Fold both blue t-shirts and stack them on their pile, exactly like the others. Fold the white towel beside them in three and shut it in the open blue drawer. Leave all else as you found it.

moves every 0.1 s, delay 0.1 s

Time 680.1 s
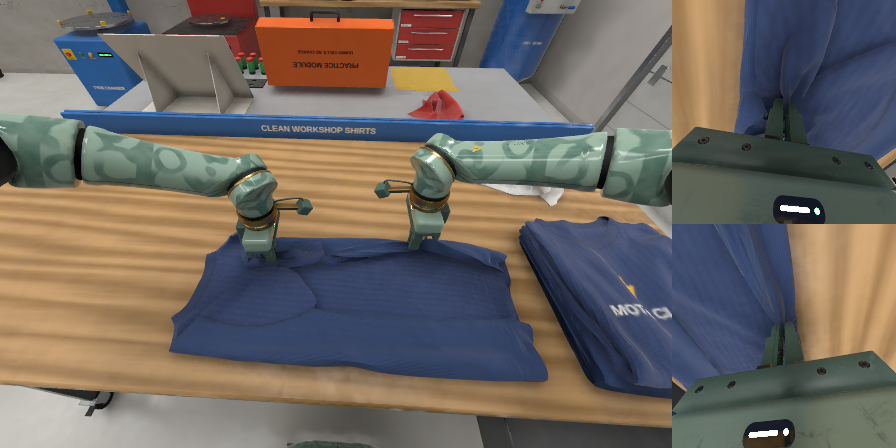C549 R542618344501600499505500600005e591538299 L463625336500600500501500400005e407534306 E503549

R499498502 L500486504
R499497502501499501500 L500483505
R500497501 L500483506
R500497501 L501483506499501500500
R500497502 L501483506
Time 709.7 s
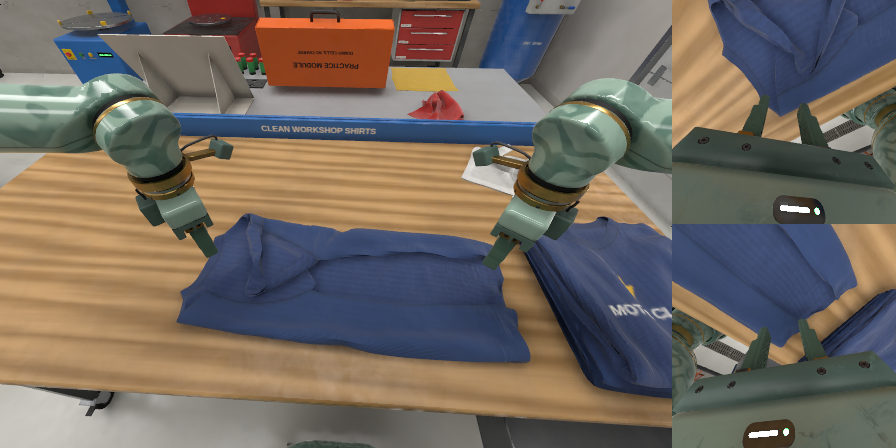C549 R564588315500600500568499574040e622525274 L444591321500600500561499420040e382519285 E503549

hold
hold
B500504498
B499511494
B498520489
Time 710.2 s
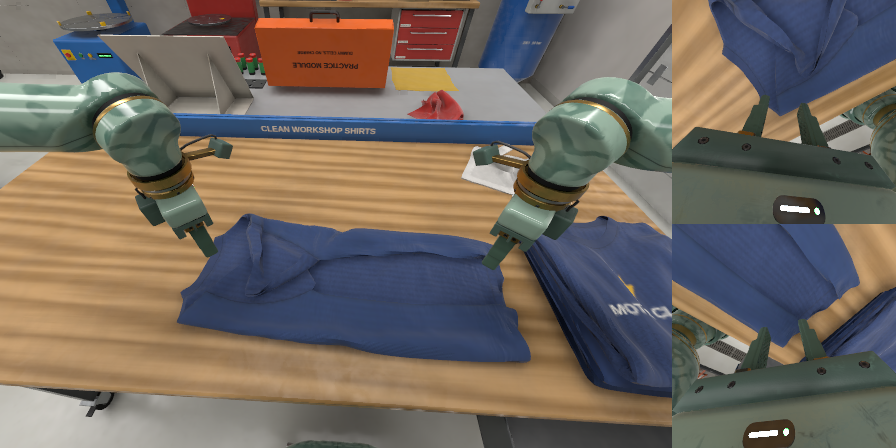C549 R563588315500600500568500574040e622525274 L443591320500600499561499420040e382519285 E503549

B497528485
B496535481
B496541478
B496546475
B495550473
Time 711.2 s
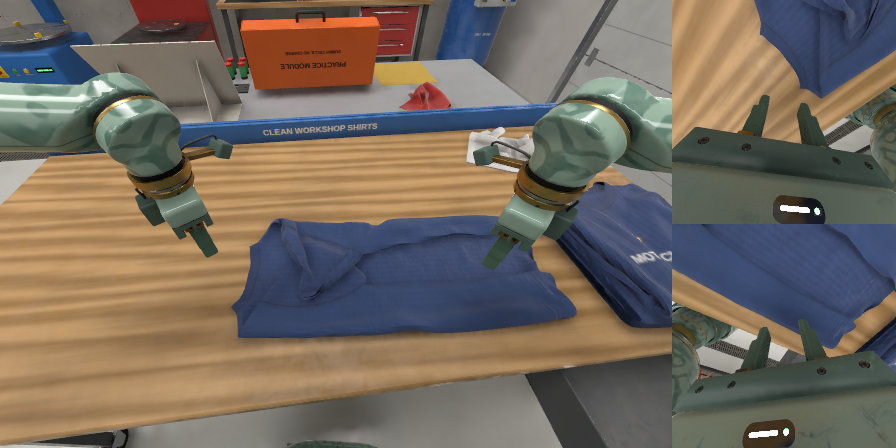C549 R563588315500600500568500574040e624525275 L443591321500600499561499420040e385519284 E503549

B495550472
B495546475
L501499500 B496541478
B496535481
B497529485
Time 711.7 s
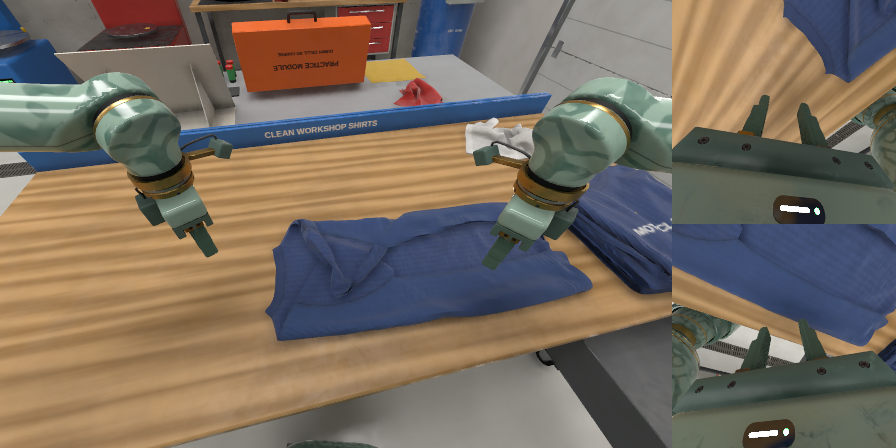C549 R564588315500600500568500574040e624526275 L444591321500600499561499420040e384519285 E503549

B498521489
B499512493
B499505497
hold
hold
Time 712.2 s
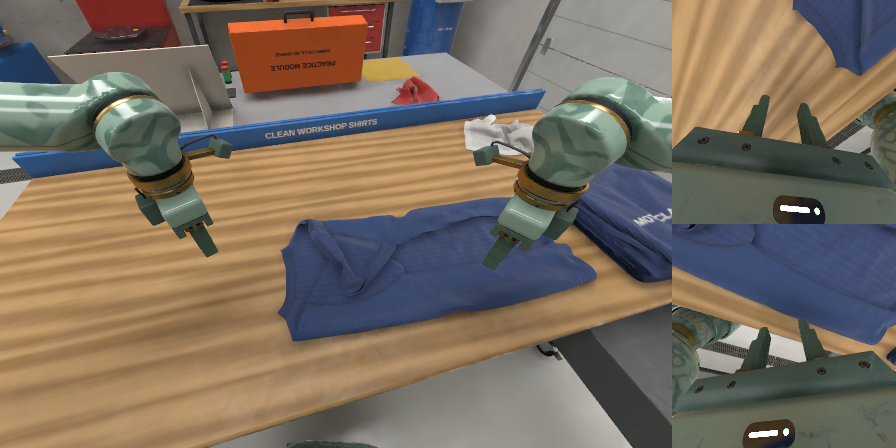C549 R563588315500600500568500574040e622525273 L443591321500600499561499420040e382519285 E503549

hold
R498500500 L500500500
R492502498500502500500 L503502503500497500500
R485504496500504500500 L507504507500494500500
R479506495500505500500 L509506509500492500500
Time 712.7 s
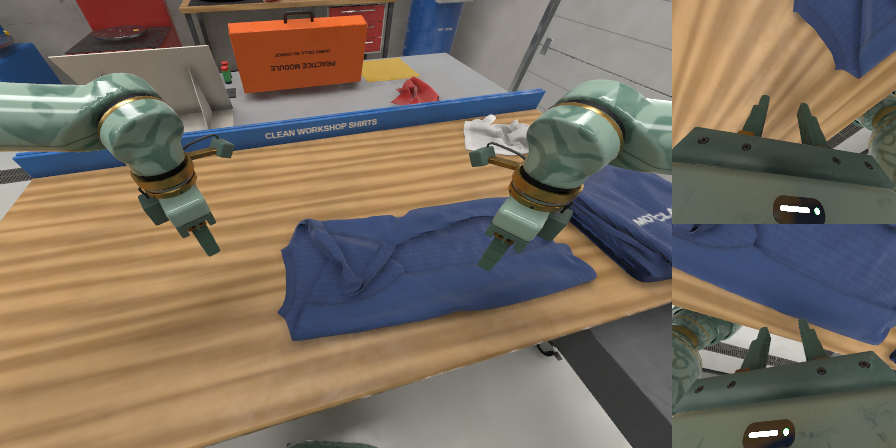C549 R561589315500600500569500572040e621526275 L444592322500600499563499422040e383519286 E503549

R475507495500505500500 L510507510500491500503
R472508494500506500500 L511508512500490500500
R470509494500506500500 L513509513500489500500
R467509493500507500500 L514509514501488500500
R465510493500508500500 L514510515501487499500
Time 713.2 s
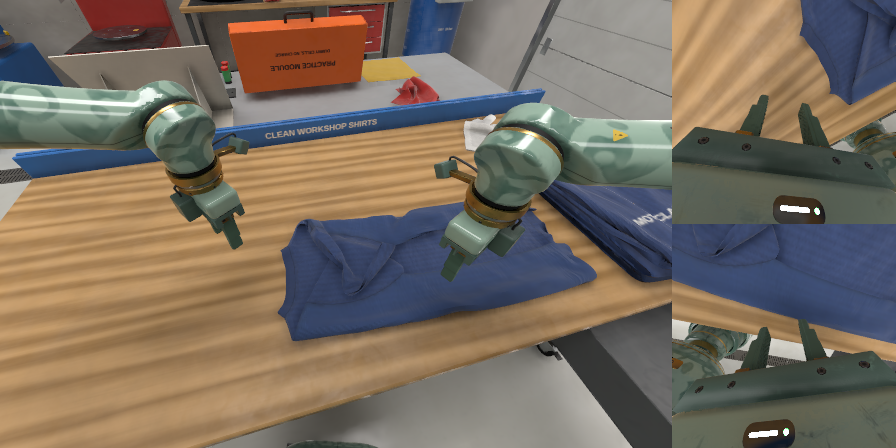C549 R546593312500600500577500564040e613528284 L451596328500600499576499435043e389521293 E503549

R463510492501508500500 L515511516500487499500
R461511492501508500500 L516511517500487500503
R460511492500508500500 L517510517501486500500
R460512492500509500500 L516511517501485500500
R460511492500509500500 L516512517500485500500
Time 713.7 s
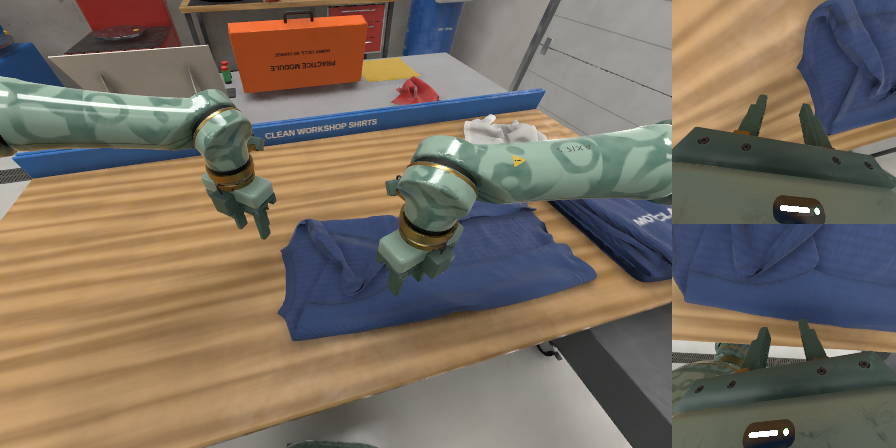C549 R525599308500600500586500551040e598533296 L459602337500600499590500457046e399525300 E503549

R460511492500509500500 L517511517500486500500
R460511492501509500500 L517511517501486500500
R461511492501508500500 L516511517501486500503
R463511492500508501500 L515510516501487499500
R465510492500508501500 L514510515501487499500
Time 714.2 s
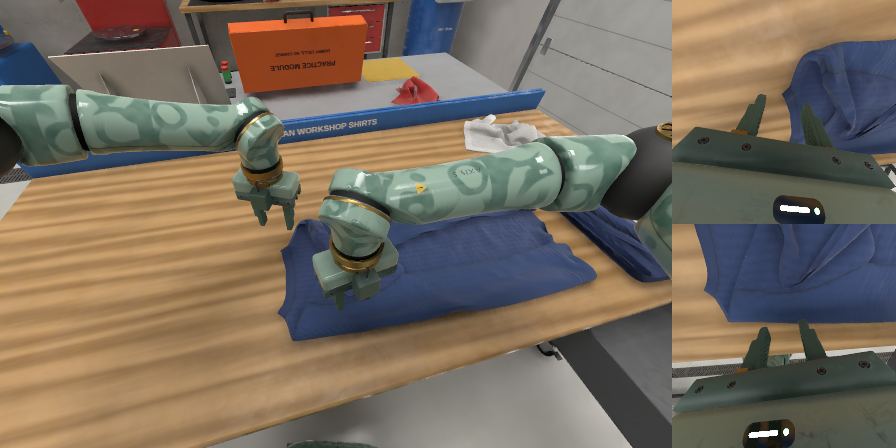C549 R504606304501600500593499537040e577540304 L468609347500600499598500483049e410531307 E503549

R467509493501507500500 L514509515501488500500
R468509494501506500500 L513509514500489500500
R471508494500506500500 L512508512500489500500
R474507494500506501500 L510507511501490500503
R478506495501505501500 L509506509501492500500
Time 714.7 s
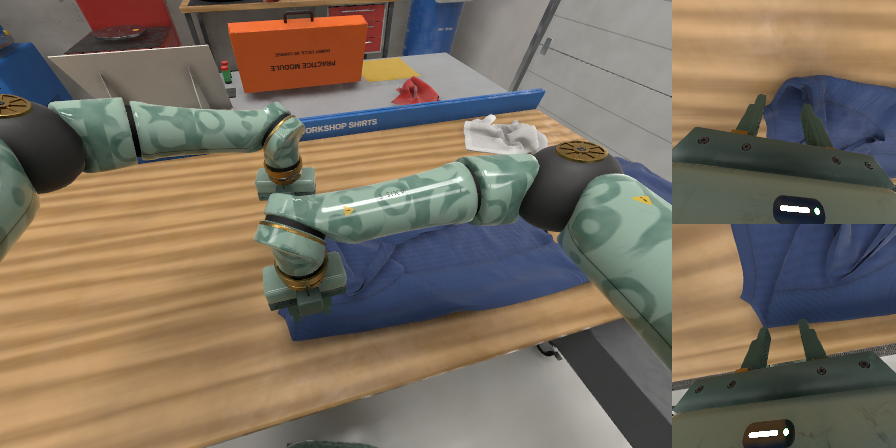C549 R487611301501600499597499524040e559546306 L475614354500600499600500505049e421536310 E503549

R481505496501504500500 L508505507500494500500
R489503497500502500500 L505502504500496500500
hold
hold
hold
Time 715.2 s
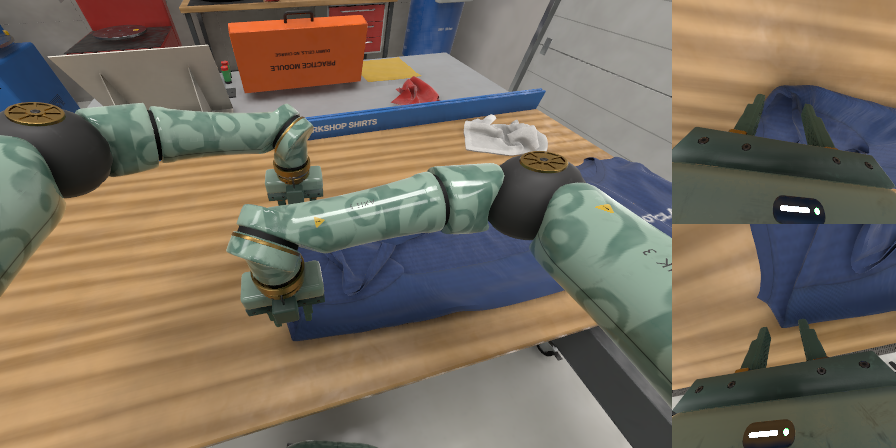C549 R480613299500600500598500519040e551548305 L478616357500600500599500513052e426539311 E503549

hold
L500500500
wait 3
R500506500 L500505499
R501512500 L500511498501500500503
R502514499 L500513497
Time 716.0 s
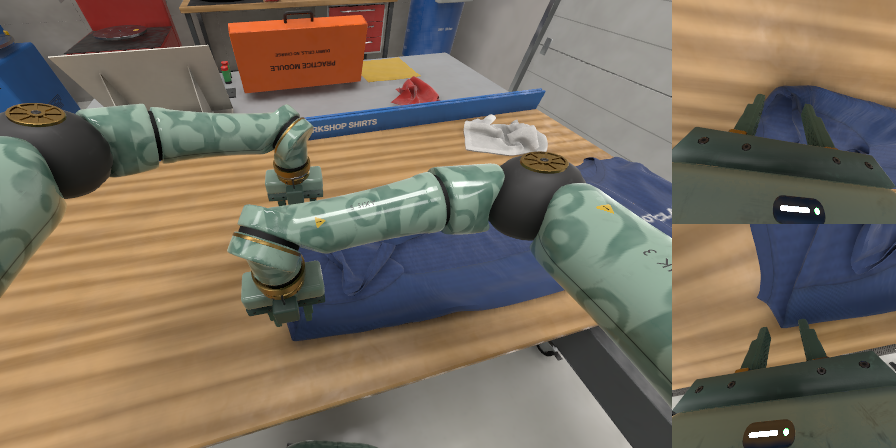C549 R480614300500600500598500520040e551549305 L478617357500600500599500513052e426539311 E503549

R502514499 L499512497
R502514499 L499513498
R502513500 L500513498
R501508500 L500507498
L500502499
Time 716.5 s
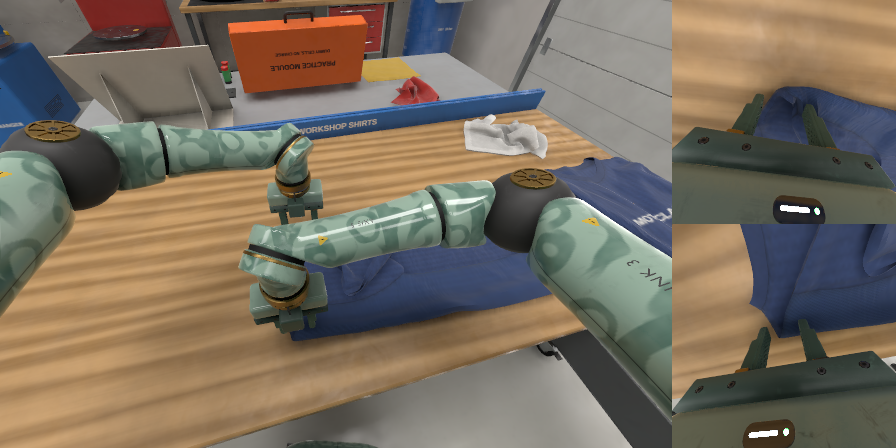C549 R481622300500600500598500520040e552554304 L478624356500600500599500512055e426544311 E503549

hold
hold
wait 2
R500501499 L500500499
L500502499
L500503500
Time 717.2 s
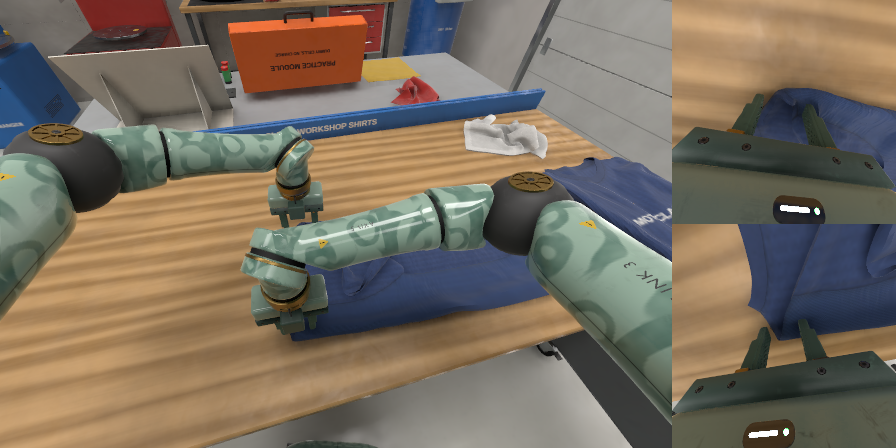C549 R481623300500600500598500520040e552554304 L478625356500600500599500512055e426544311 E503549

R500501500 L500503500
L500502499
R500501499 L500502499
R500501499 L500503500
L500503500
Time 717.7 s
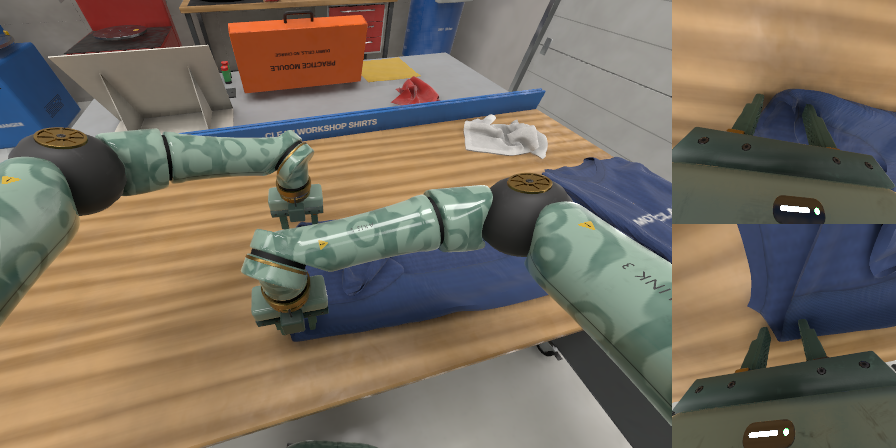C549 R481623300500600500598500520040e552555304 L477627356500600501599500512055e426545311 E503549

hold
hold
hold
R500501500 L500501499
L500502499
R500501499
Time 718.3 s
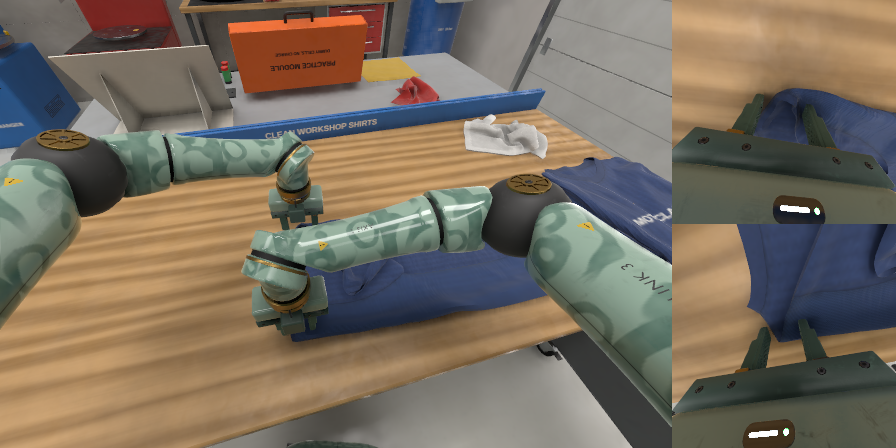C549 R481624300500600500598500520040e552555304 L477628356500600501599500512055e427546311 E503549

R500501499 L500502500
hold
R500501500 L500502499
L500503499
R500501500
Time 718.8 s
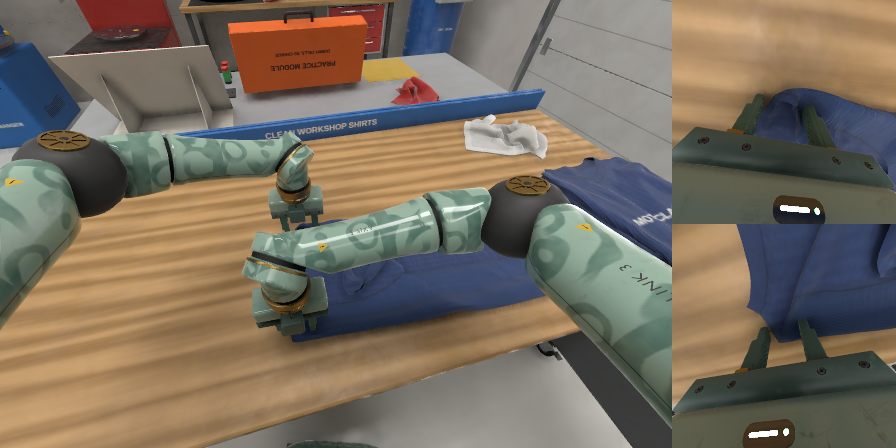C549 R481624300500600500598500520040e552555304 L478628356500600501599500512055e427546311 E503549

hold
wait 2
R501500500
R501501500
hold
R500501500
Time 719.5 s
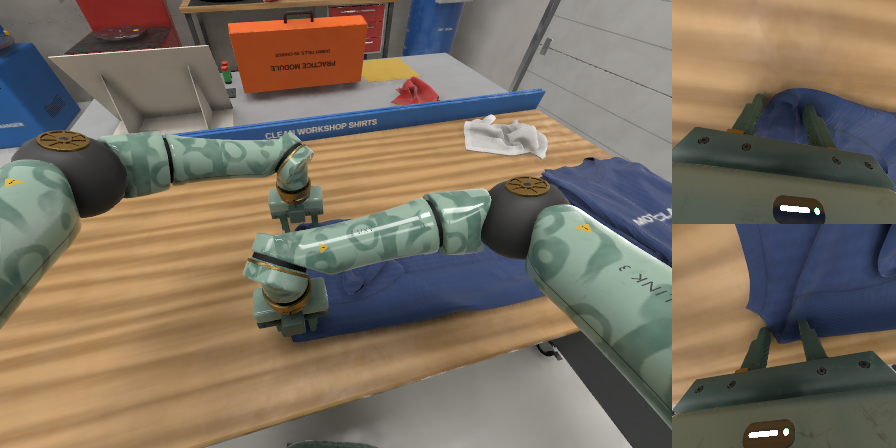C549 R481625300500600500598500520040e552556304 L478628356500600501599499512055e426546311 E503549

R500501500
R500502500
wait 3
R500501500500501501500
hold
hold
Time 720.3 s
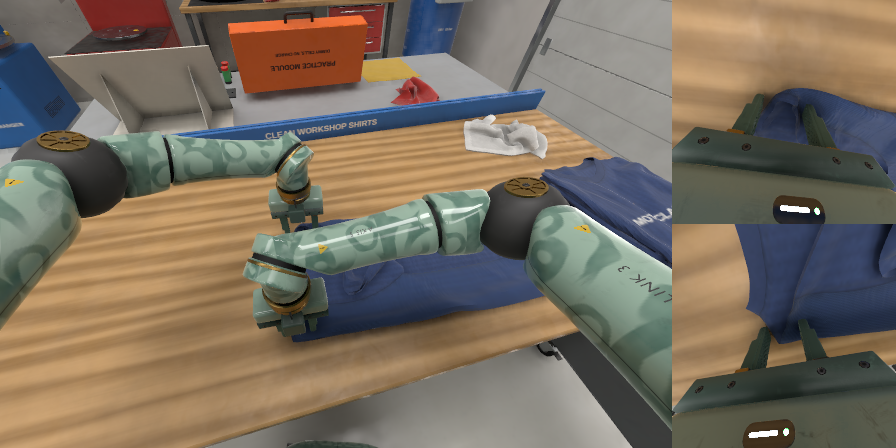C549 R481625300500600500598500519040e552556304 L478628356500600501599499513055e427546311 E503549

R500501500500500500494 L500502499500500500493
R501502500
R501502500500500500494 L501503500499501501485
R501501500
R501502500500500501493 L502502500500500500477
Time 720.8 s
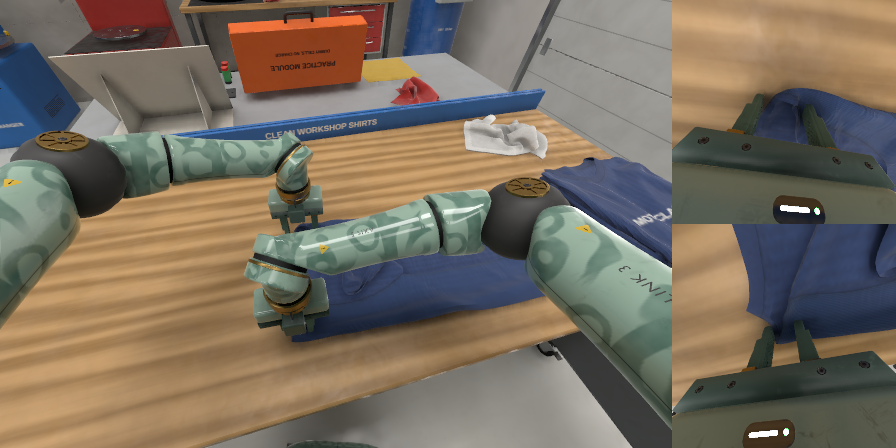C549 R482625300500600500598500519029e552556304 L478628356501600501599499512055e427546311 E503549

R501502500
R501501500500500500494 L500503500500500501490
R502502501 L501503500500500501490
R502502500500500500494 L500503500500500501490
L500503500500500501490
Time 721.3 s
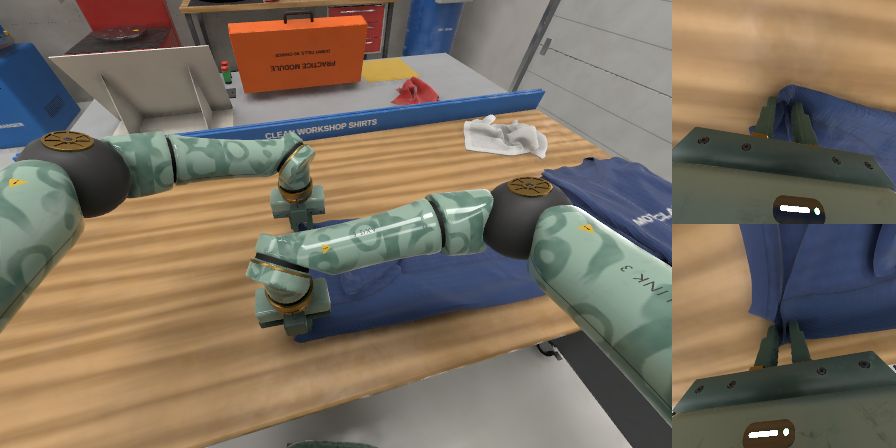C549 R482625300500600500598500519017e552556304 L479628356501600501599499512022e427546311 E503549

R501502501500500500496 L501503500499500501494
R502502501
L501503500500500500500
R502502501
L501503500
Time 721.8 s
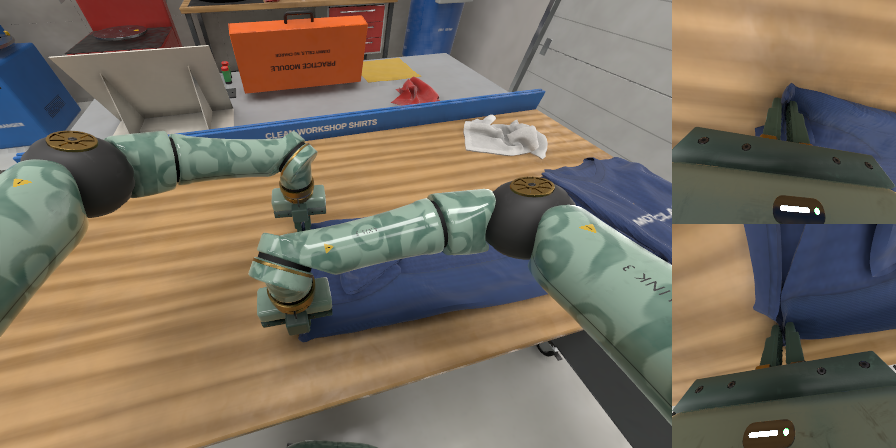C549 R483625300500600500598500519007e553556304 L479628356500600500599500512009e428546311 E503549

hold
hold
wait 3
R500496499 L499498499
R499490498500499500500 L497493498
R498487497499499500495 L496489498
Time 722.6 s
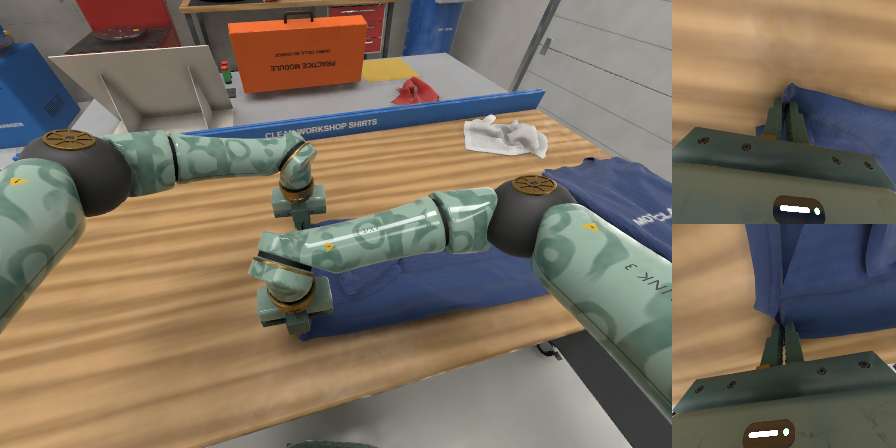C549 R483624300500600500598500519006e553555304 L479627356500600500599500512008e428546311 E503549

R496487496 L495488497
R493491494 L491492494499499500500
R490496491 L486496491499498500500
R488498490 L483498490500498500500
R488498490 L483498490500498500500
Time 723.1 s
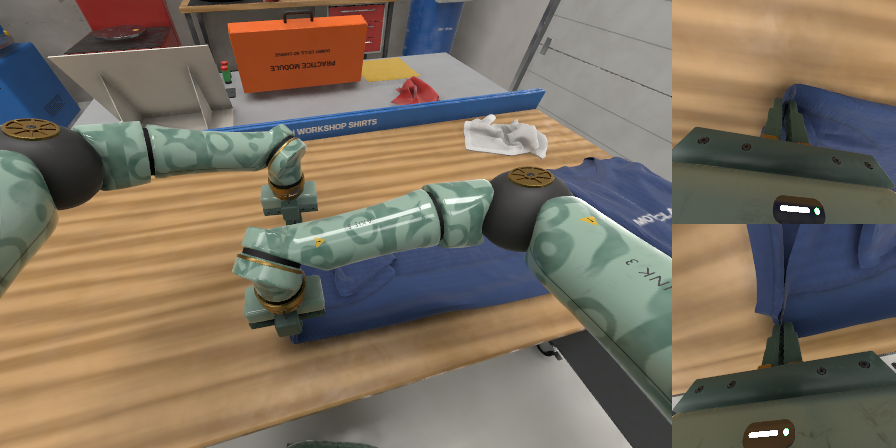C549 R479619297500600499598500520003e551553304 L474623353500600500599500514007e422542310 E503549

R488498490 L483498490500498500500
R488498490 L484498490500498500500
R488498490 L484499490
R488498489 L483499490500498500500
R489498490 L483498490500498501500
